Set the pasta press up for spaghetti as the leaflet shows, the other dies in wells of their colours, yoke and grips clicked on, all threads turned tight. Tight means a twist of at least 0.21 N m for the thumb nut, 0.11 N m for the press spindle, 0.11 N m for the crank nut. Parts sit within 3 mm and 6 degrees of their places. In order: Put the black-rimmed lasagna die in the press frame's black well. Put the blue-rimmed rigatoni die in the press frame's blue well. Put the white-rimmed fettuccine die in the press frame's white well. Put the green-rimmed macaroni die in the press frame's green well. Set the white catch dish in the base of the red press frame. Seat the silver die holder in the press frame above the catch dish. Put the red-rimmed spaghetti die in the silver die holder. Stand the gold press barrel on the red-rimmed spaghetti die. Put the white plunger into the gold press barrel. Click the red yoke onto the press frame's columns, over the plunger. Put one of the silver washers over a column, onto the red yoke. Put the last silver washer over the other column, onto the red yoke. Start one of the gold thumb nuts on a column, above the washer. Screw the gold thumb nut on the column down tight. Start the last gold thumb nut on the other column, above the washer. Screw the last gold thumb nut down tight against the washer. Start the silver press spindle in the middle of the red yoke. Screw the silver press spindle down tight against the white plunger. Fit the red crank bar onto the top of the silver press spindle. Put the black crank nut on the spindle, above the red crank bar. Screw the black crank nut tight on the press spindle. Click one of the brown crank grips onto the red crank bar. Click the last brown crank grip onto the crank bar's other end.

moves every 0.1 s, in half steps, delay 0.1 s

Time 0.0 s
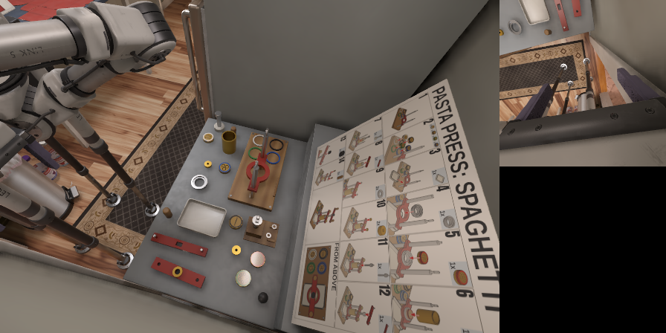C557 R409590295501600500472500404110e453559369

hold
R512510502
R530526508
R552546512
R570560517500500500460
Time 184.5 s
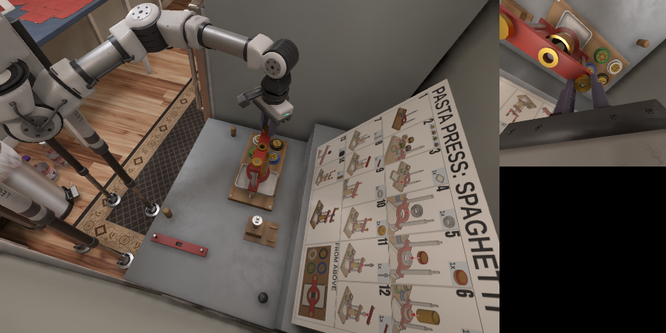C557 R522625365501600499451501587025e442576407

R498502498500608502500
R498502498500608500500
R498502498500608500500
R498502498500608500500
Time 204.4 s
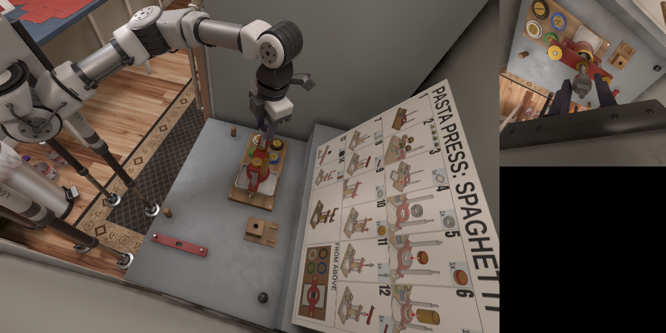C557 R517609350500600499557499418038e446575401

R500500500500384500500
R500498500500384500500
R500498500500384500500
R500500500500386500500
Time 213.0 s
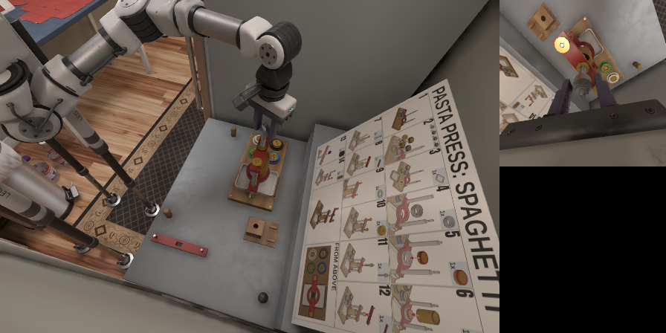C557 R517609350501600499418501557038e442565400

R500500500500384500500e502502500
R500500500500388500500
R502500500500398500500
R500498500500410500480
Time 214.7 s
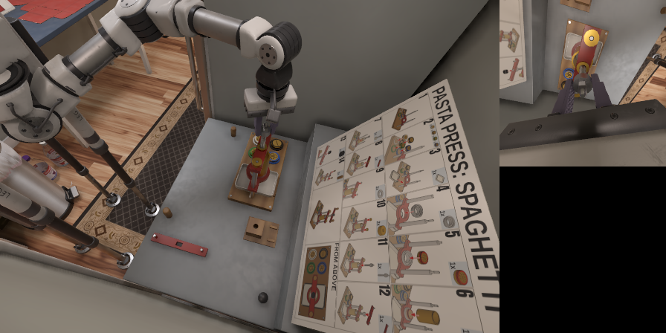C557 R517609350501600499400501490029e442565400

R500502498500616500500
R500502498500616500500
R500502498500616500500
R500502498500616500500
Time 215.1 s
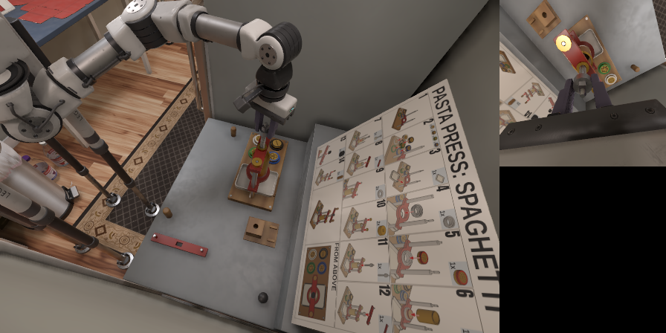C557 R517609351501600499428501569029e444570401

R500502498500616500500
R500502498500616500500
R500502498500616500500e508524502
R498504498500616500500
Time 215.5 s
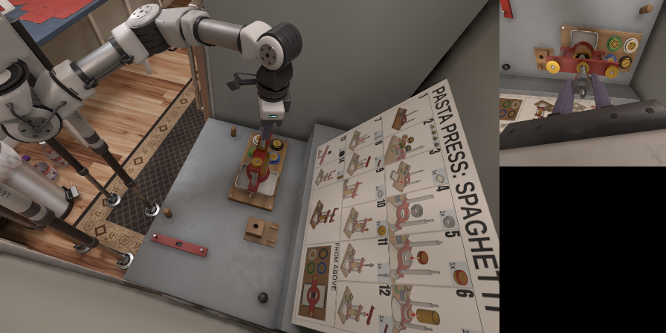C557 R517610351501600499507501600029e445574401

R498502498500616500500e502504500
R500502498500616500500e496492500
R500504498500616500500
R500504498500616500500
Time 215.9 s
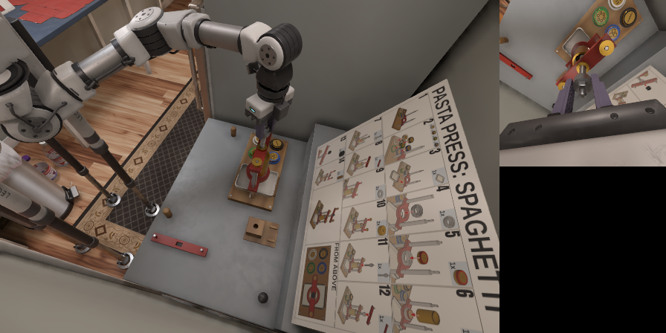C557 R517610351501600499581500559029e446575401

R500502498500616500500e500500500
R500502498500616500500e498494500
R500504498500616500500
R500504498500616500500
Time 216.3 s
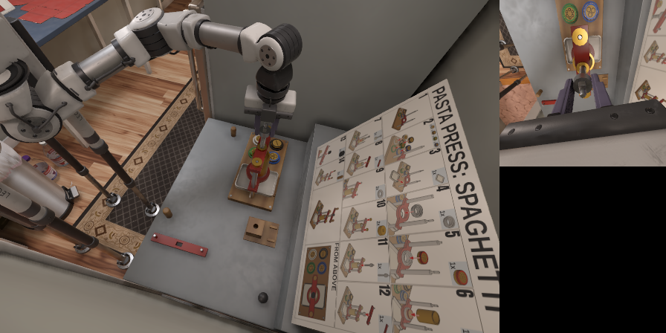C557 R517610351501600499597499476029e446576401

R500502498500616500500e498494500
R500502498500616500500e496488500
R500504498500616500500
R500504498500614500500
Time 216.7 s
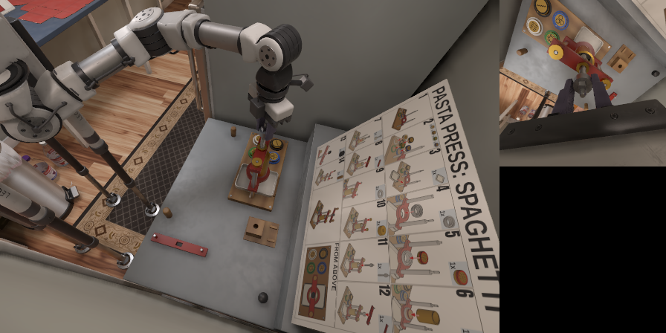C557 R517610351501600500544499410029e446576401

R500504498500604500500
R500502498500590500510
R500502498500568500509
R500502498500542500500
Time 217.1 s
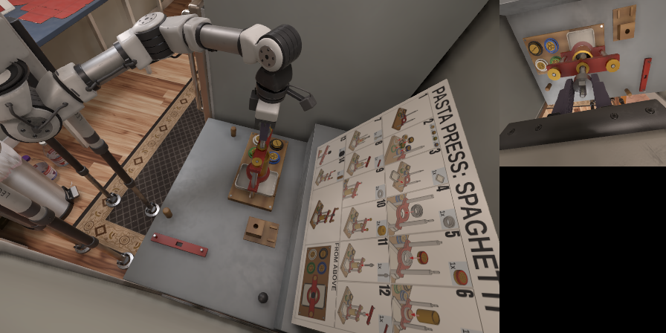C557 R517610351501600500473500404029e447578402

R500502498500502500500
R500500500500464500500
R500500500500432500500
R500500502500408500500
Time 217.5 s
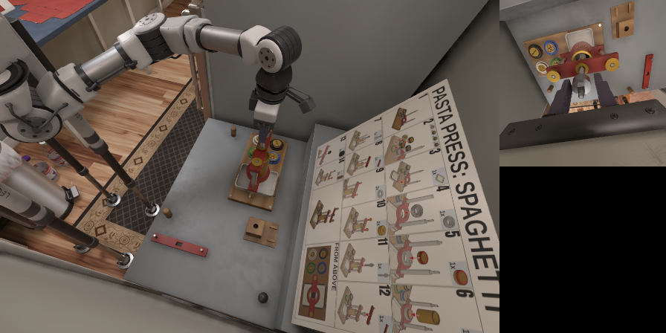C557 R517610350501600500480500402038e447578401

R500500502500394500500
R500500500500388500500
R500500500500386500500
R500500500500384500500
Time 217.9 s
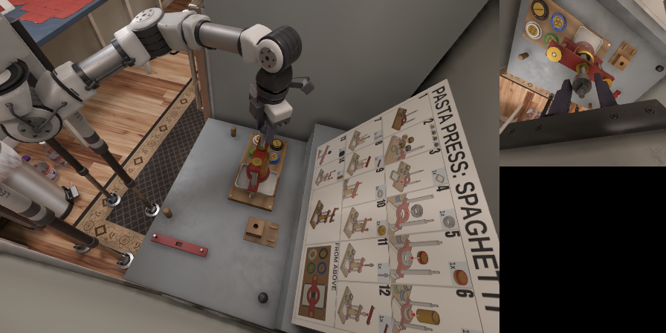C557 R517611350500600500556499417038e446576401

R500500502500384500500
R500498502500384500500
R500498500500384498500e490476500
R500500500500386498500
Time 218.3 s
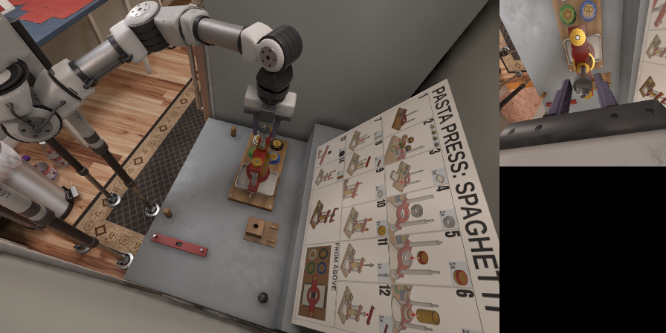C557 R517610350500600499600500490038e445572401

R500500500500386500500
R500500500498384500500
R500500500500384498500
R500500500500384500500e496492498
